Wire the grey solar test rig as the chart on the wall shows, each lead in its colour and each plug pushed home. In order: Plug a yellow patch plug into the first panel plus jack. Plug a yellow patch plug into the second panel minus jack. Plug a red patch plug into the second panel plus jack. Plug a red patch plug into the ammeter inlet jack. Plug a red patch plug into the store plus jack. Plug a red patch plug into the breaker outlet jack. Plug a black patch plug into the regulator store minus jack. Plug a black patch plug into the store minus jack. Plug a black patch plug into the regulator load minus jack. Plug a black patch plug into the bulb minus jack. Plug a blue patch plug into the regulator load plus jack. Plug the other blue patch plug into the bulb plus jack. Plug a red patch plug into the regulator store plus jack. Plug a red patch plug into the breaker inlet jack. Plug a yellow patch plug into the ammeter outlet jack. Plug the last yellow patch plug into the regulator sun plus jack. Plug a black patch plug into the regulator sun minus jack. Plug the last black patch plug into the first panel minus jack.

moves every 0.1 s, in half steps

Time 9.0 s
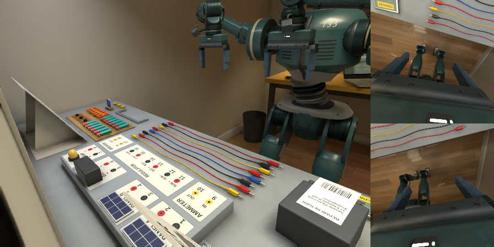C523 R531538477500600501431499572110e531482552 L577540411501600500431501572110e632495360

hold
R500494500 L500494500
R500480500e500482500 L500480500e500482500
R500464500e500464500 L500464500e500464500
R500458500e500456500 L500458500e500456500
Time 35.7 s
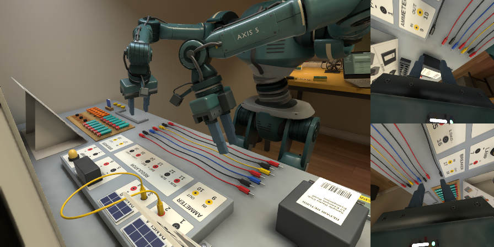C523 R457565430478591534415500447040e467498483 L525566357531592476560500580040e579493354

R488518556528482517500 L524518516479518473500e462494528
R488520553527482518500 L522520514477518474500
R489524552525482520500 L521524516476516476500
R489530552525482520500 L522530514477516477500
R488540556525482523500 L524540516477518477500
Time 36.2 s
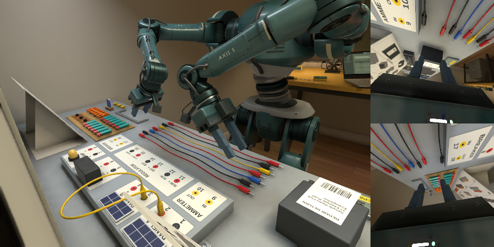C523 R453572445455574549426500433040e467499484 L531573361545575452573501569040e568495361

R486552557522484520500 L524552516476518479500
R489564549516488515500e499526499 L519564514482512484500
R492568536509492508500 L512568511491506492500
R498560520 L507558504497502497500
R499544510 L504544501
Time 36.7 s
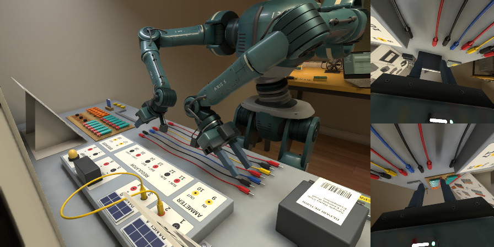C523 R451588455444564553432500427040e467507484 L535589364548564440578500563040e561507367

R500524503 L500524503
hold
L500500500
hold
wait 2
R492516501500498500485 L502516494500494500480
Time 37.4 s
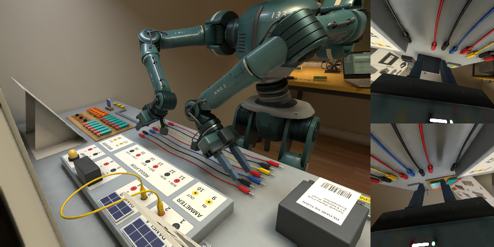C523 R451590455444564553432500427040e467509483 L535591364548564440578500563040e561509368

R485534502499496501500 L505532488500490500500e499518504
R487538502500496500500 L505536488500492500500
R493534502500496500500 L502532491500496500500
R497530503 L504528496500498500500
R499524501 L501524499
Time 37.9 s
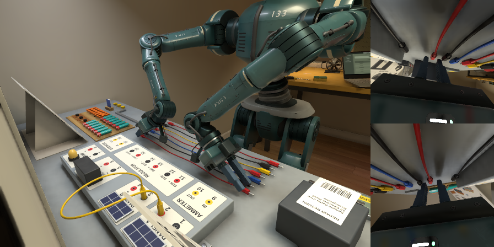C523 R448599456442564551434500425025e468514482 L536599362552564443574500567020e560515369

R499514501 L500514500
hold
hold
R499502501499500499475 L500500500500500500480
hold
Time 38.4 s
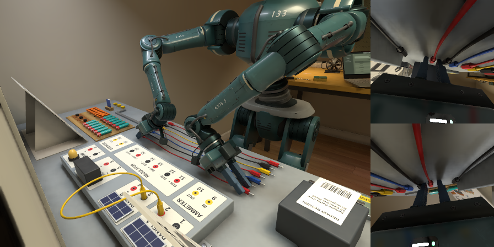C523 R448601456442564551434500425025e468515482 L537601362551564443574500567016e560516369

R499502501500500500500
hold
hold
hold
hold
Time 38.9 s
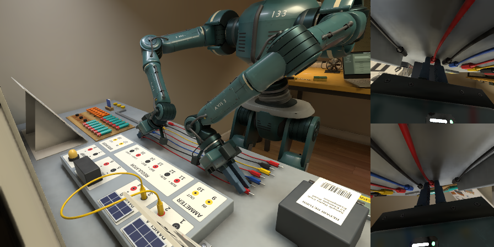C523 R448601456442564551434500425013e468515482 L537601362551564443574500567012e560516369

hold
R498484493 L497484497
R499452483 L496452496
R502424470497504497500 L494426495503496503500
R506412460494512495500e497474503 L494412492506488505500e518438476
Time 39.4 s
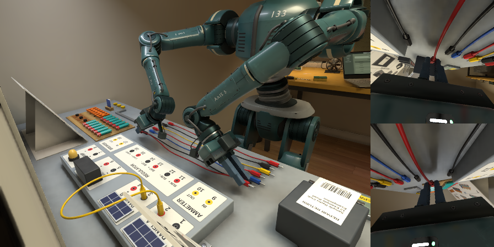C523 R449591452443565550433500426012e467510482 L536592361551565444573501568012e562510367

R506418454491518492500e502454491 L492416491510480509500e524442476
R506432454487524488500e505452483 L491430492515474513500e530454473
R510444453484526485500 L493446493515470516500e531466474
R510456455482526484500 L493456496514470520500
R507464458479524484500 L491464498513472522500
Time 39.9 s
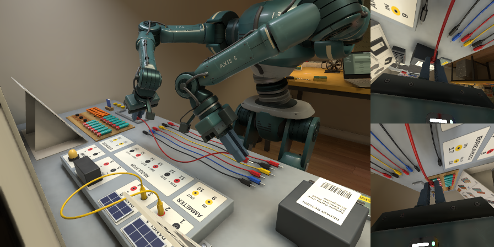C523 R451574440463578551419500442012e468501480 L533574359552578465555500584012e570498359

R507468458477524487500 L491470495514474523500
R509474457474524487500 L491474495514474523500
R509476454474522487500 L491474495513474525500
R509478454475522489500 L488476495511474526500
R510480453475524489500 L488480495509474526500
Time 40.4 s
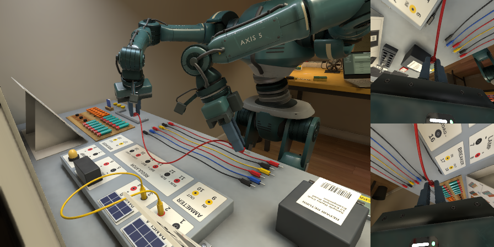C523 R453566427484592537408499461012e468500480 L531566358538592487532500595012e581494352

R510484450474522490500 L488482495507476528500
R510486447473522492500 L486484495507476528500
R510486447473524495500e500496497 L486486495506474527500e537490485
R510488447471524496500e501492499 L486488495503474527500
R510490447471522496500e500498503 L484490494502476528500
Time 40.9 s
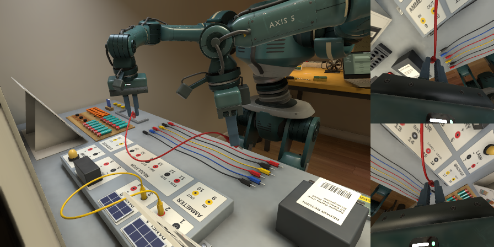C523 R456561413497599515401499483012e469500479 L527562357515599498508500600012e592492347

R508492446471520496500 L484492491503476530500
R506494442469520496500 L482494490502476531500
R508498437466518499500 L481498491499480531500
R507500434465514501500 L480498490496484534500
R507502432465508501500 L479502487495490536500
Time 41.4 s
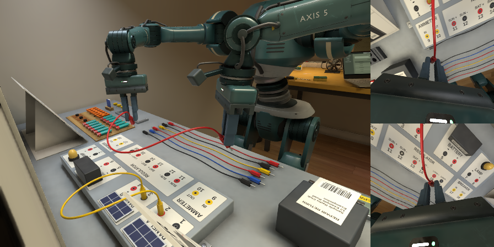C523 R458560397499599485400500501012e468502479 L522561354485599498488500599012e604493344

R507506429462504501500 L478506486497494537500
R506510430462500501500 L476510484497498537500
R504514432460500500500e499526501 L476516484495500539500e525514496
R506520430460500500500 L476520484495500539500e538524493
R507532426462498501500 L478530483494500537500
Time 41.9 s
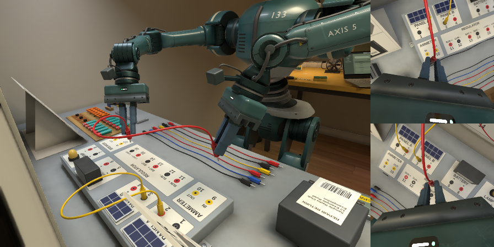C523 R460563378499587451400500503012e468510478 L516564350452587493486500599012e614498341

R508548419466498502500 L478550480494500534500
R507562429475500502500 L479564484496500526500
R505570449486500501500 L487570488499500513500
R502566470 L493566493
R502552486 L497552497
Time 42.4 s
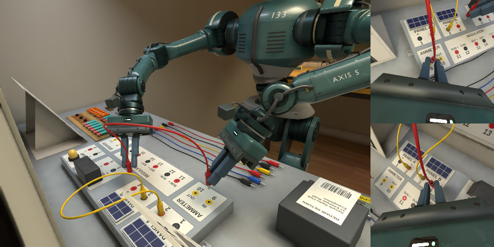C523 R461579362498577436400500503012e474523470 L511581346436577491486500599012e616511341

R501534496 L499534499
L500514500
hold
R500500500
hold
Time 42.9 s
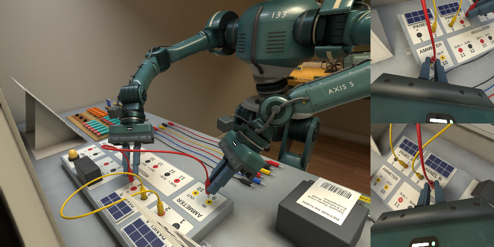C523 R461583361498577436400500503012e475526468 L511585346436577491486500599012e615513341

hold
hold
hold
R501508501499500499500 L501508499499500501500
R503516503500500497500 L503518497499500504500
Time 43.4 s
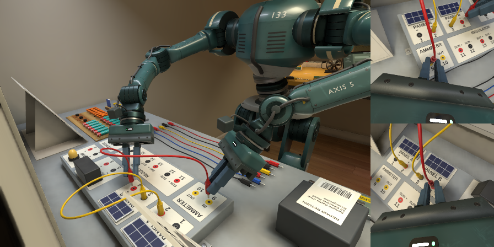C523 R461584361498577436400500503012e475526468 L511585346436576491486500599012e615513341

R501522501e504504498 L503524500499500504500
R501520499 L500524500
R500514500 L500516500
hold
hold
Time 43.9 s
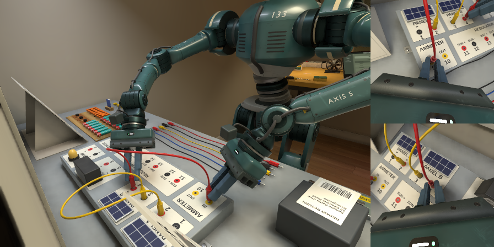C523 R461587362499576435400501503012e476527468 L511589346434575490486501599012e615517342

hold
hold
R500516500 L501512499
R500522500 L500518497
R501528499 L500524497
R501530499 L500526497
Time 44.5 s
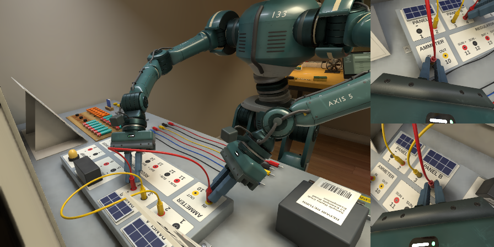C523 R461588362498576435400500503012e476528468 L511591346433574490486501599012e615518342

R501536499 L500534497
R501542499 L501538499e487508502
L501532499
R501534501
hold
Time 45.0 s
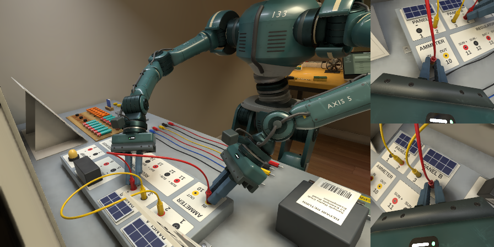C523 R461590361498575434400500503012e477530467 L511592346432573490486501599012e615518342

hold
hold
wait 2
R501530501 L501528499
R501518501 L501516499
R501504501507498498511 L501504499501500493511
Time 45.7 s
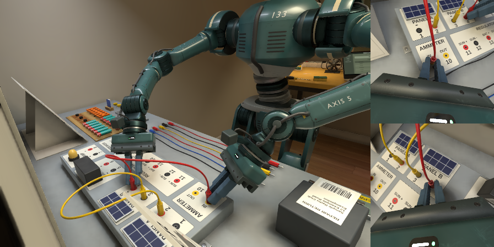C523 R461590361498576434400500503014e477530468 L511592346433574490486500599012e615518342

R501500501 L503500500
hold
hold
R499496504 L501496501
R500472518 L516472500
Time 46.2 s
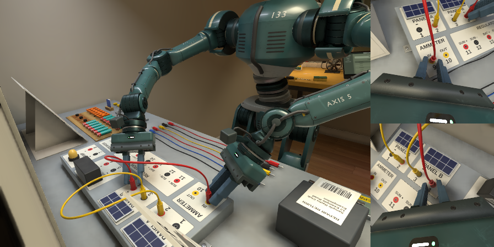C523 R461589362499577436400501502023e476529468 L512591346435575490486501599023e615517342

R504442538 L534442504501500499500
R511426557504500501500e463448560 L550426510501502496500
R516428573513496501500e466438563 L560426513502506489500
R520440580521490500500 L562438512501510477500
R523454579530486500517 L559452512502516470517
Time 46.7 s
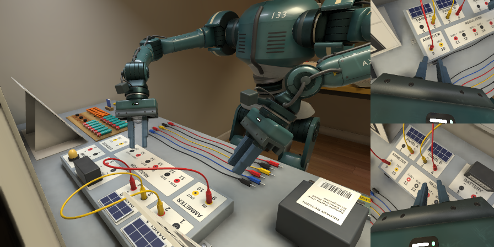C523 R465570380501583445400500498023e468516483 L527572349444582494491501600023e628505341

R521466572534484501500 L553466512502520467500
R521476564534484501500 L548476513501522466500e497462503
R520484558533484502500 L542482510498522466500e487466502
R519486557533482505500 L539484508498522466500e483476501
R519488557533482505500 L540486509498522466500
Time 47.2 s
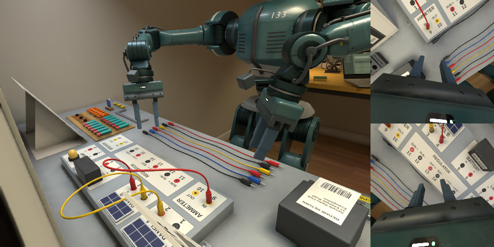C523 R471564396505596472402500482040e466507486 L539566352472596503512500599040e628496342

R520490555533482505500 L540488509497520468500
R519492557533482508500 L537492509494520468500
R520494555532482509500 L537494509491522468500
R520496555532482509500 L540496509490522469500
R520498555530484511500 L540498509490520469500
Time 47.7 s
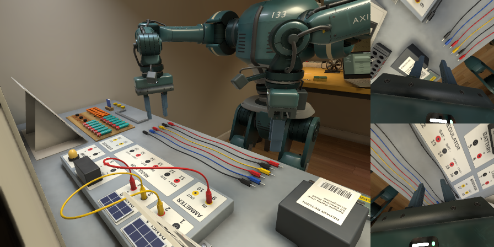C523 R477563412499600502406500466040e467501484 L550564354501600499532501595040e622492342

R522498554530484511500e505478488 L539500508490520469500
R522502554530484511500 L536500508487522470500
R520502553529482512500 L536502508487522470500
R519504551528482514500 L536504508486520471500e465482506
R520504550526484515500 L536504508483520471500
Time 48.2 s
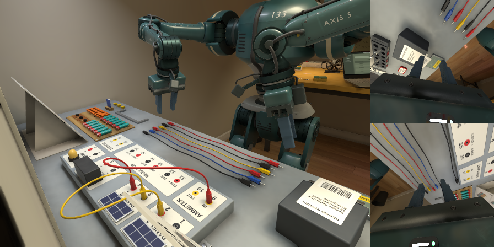C523 R482564426484595528413500451040e468497481 L560564357527595484550500587040e614488343

R518506548528484517500 L534504506481520473500
R518508546528482517500e512482471 L532508507481520473500
R517508544527482518500e516472466 L529510507480522474500
R517508544525482520500e516478466 L529510507480522474500
R517510542525484520500e520482459 L529510507479520476500
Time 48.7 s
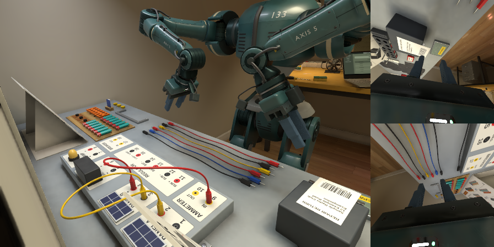C523 R487566439462581545423499437040e472492473 L568566358544580460567501574040e602486346

R518514543525484520500e524480455 L530514505477520477500
R520518544522484520500e523494456 L530520505479522479500
R521534548518486516500 L532534507482518481500
R520544547513488512500 L530542508485512487500
R512532529507494507500 L519530506493506493500
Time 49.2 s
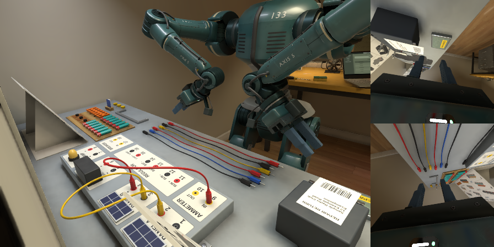C523 R492574452444565552432500427040e477494463 L577574360548564440578500563040e590491349

hold
R501500499500500500500 L500502500500500500500
R501500499
L500500500
B499496500
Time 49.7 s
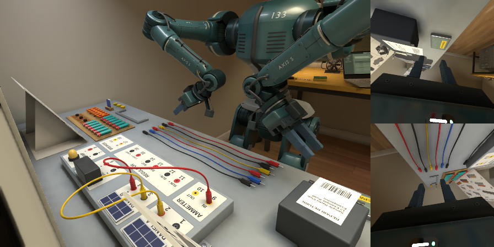C523 R493575452444564552432500427040e477495462 L577575360548564440578500563040e588492349

B499490500
B499483501
B499476501
B498471501
B498468501
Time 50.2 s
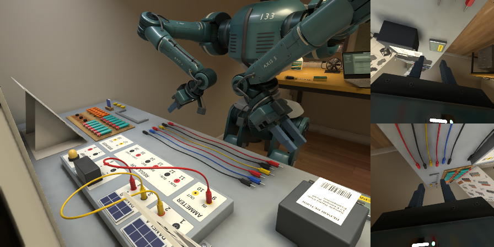C523 R485575461444565552432500427040e471495469 L570575370548564440578500563040e583492357

B498467501
B498468501
B499471501
B499474501
B499480500
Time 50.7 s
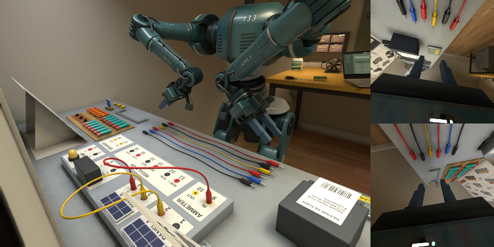C523 R475575473444565552432500427040e460495482 L559575382548564440578500563040e572492370

B499486500
B499493500
hold
hold
hold
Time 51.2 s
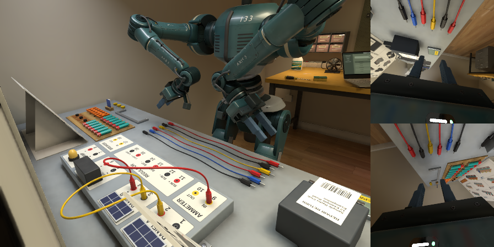C523 R474575475444565552432500427040e458495485 L558575384548564440578500563040e570492373

hold
R517528518 L515528516
R534556534 L531558531
R536570535 L533572535
R530568530500502500500 L527570530500502500500
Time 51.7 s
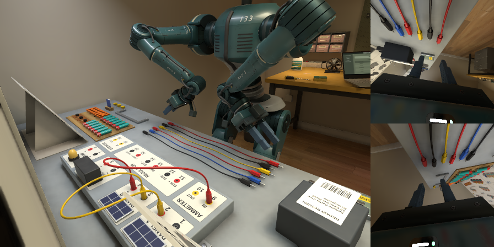C523 R480587481444564552432500427040e459504482 L564587390548564440578500563040e566501373

R518544519 L515546516
R506514505
hold
hold
hold
R496516502500508500480 L503516494501500501480
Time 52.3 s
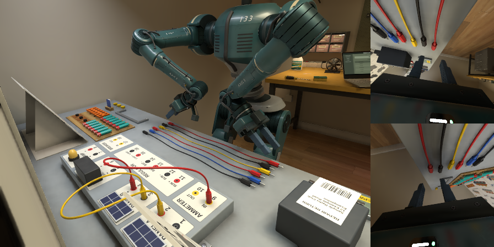C523 R481591483445564553431500428040e460509481 L565591392548564440578500562039e564506374

R493534502499516499500 L505532488
R495538503499514499500 L505536488
R496534502500508500500 L504532493
R499528501 L504528496
R499522501 L503524497
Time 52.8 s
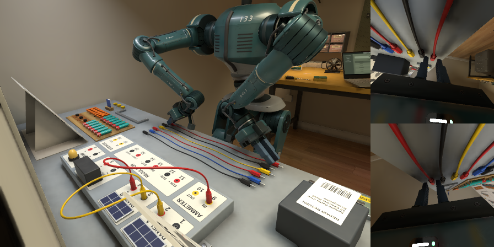C523 R480600483450564558425500434020e460515482 L566600389548565440578500562020e565511374

R499514501 L501514499
hold
R500502500
R500502500499500499480 L500500500500500500480
hold
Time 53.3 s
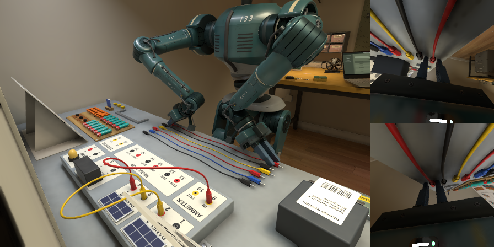C523 R480601484450564558425500434014e460516482 L566601389547565440578500562015e564512374

hold
R497502497500500500500
R497496497 L497496500
R491472495e496472502 L486470501
R484442491 L470442500501498501500
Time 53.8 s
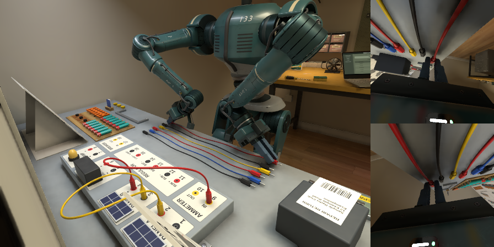C523 R479596483450565558425500434012e459514482 L564596389547565440578500562012e564510374

R479424487497504497500e492464509 L453424501504494501500e503438500
R475420483494510495500e477434538 L445420502507488504500e508436500
R471426482490516491500e476430551 L438426503510478509500e514444496
R472436480485520489500e477442555 L438438503512472514500
R474450482482522490500 L439450505515470516500
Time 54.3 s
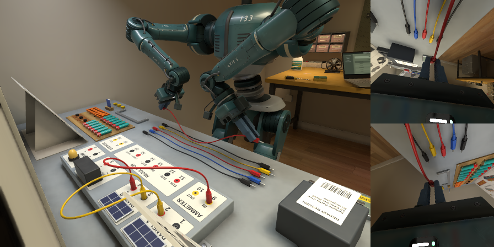C523 R472577477462574556417500444012e453497493 L548577390551574456566500575012e567495373

R475460483481522488500 L442458505517472518500
R478466483479520487500 L442466505515472519500
R479470481478518488500 L444472506514472521500
R478474480477518490500 L441474506513474522500
R476478479475520489500 L439474505511474523500
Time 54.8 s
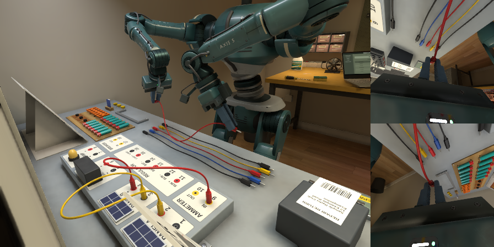C523 R465568472481588544408500461012e449491509 L532568391544587479544499590012e571492372

R475478480475520491500 L438478506510474525500
R476480479475518491500 L438480506510474525500
R476482476474518493500 L435482506508474526500
R475484474474518493500 L432484506507474528500e497494503
R475486474474518493500 L431486505506474527500
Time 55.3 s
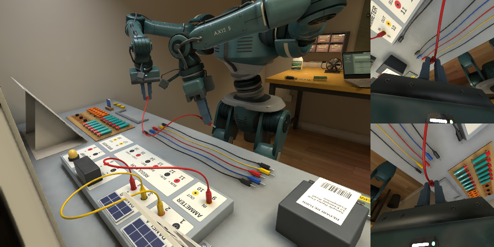C523 R458563466495597524403500478012e447490522 L514563392524597495520500598012e571491372

R473488476474518496500 L429486504506474527500
R475490474474518496500e500500533 L431490505506474527500
R473492473473518497500 L431492505503474527500
R472494472472518499500 L425492505499476528500
R470496470470516497500 L421494504499478531500
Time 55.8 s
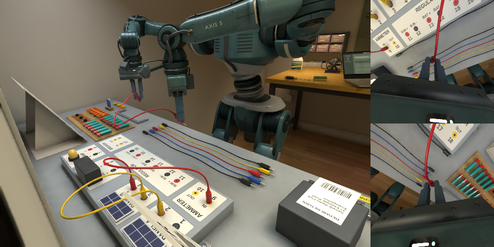C523 R451560458500600499400500495012e446492531 L494560394499600500496500600012e567492374

R470498468469514499500 L417498503499480531500e481504510
R467500465467512500500 L412500502498484533500e475504513
R464502462465506500500 L408502501495490536500e475510513
R461508462462502501500 L406506499495496539500e477516511
R463512464462502501500 L408510498495498539500
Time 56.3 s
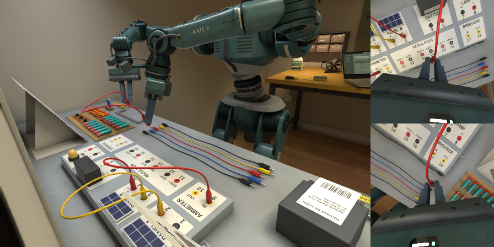C523 R441561448499594467400500502012e446497539 L470561394468594496485499599012e560495377

R464514462462500501500 L411514498495500539500
R464520462462500501500 L408522498495500539500
R462528461463500499500 L404530497493500537500
R462542461469500499500 L404542500493500532500
R464554465476500500500e496532483 L409554499496500523500e449556545
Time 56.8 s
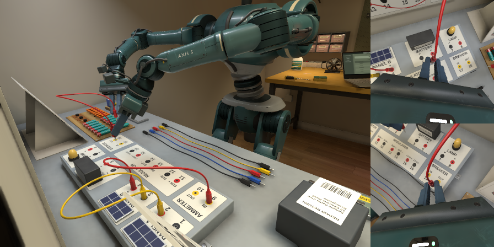C523 R430569438499579439400501503012e446506543 L444570393440579491485499599012e551506383

R473562473486498501500e496528475 L432564498498502514500e454556545
R483562482 L456566498e465550542
R492554490 L477558498499500501500
R497542497 L492544500
R499522501 L500524500
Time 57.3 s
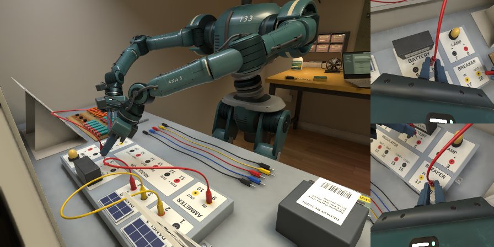C523 R426583435499577436400501502012e446513537 L435584393436577491485499599012e542518393

R500506500 L500508500
hold
hold
hold
hold
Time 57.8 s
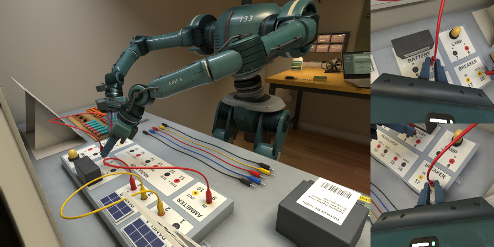C523 R426583435499577436400500502012e446514537 L435584393436577491485499599012e542519393

hold
hold
hold
hold
hold
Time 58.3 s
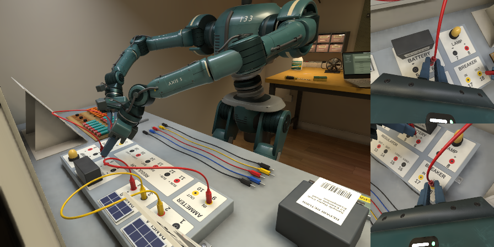C523 R426583435499577436400500502012e446514537 L435584393436577491485500599012e542519393

R503506500 L501512501500500503500
R506514503499500499500 L500522503500500506500
R504522501 L500526503502500504500
R501522501 L501524501
R500514500 L501516501
